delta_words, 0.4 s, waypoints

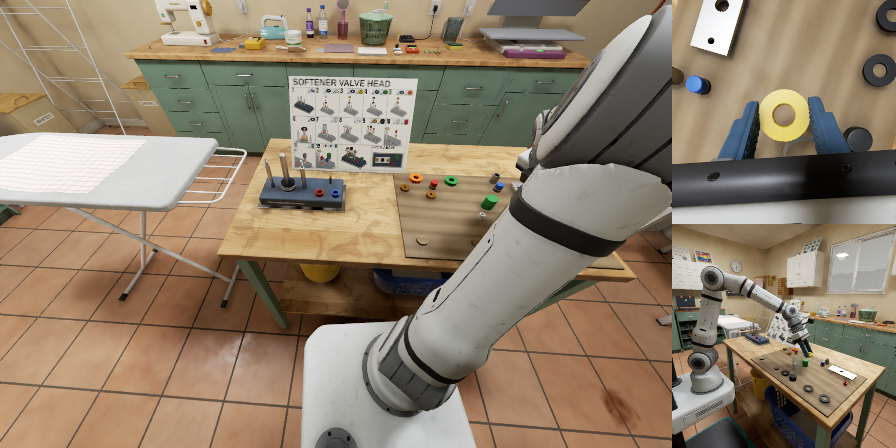R 534 407 445, 48 86 14, 29 -1 -96, 42. Base. Camera 527, 0 77 63, 100 0 0

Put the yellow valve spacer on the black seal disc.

R left 151 up 18 away 25 ccw 15 close 9 B500500500
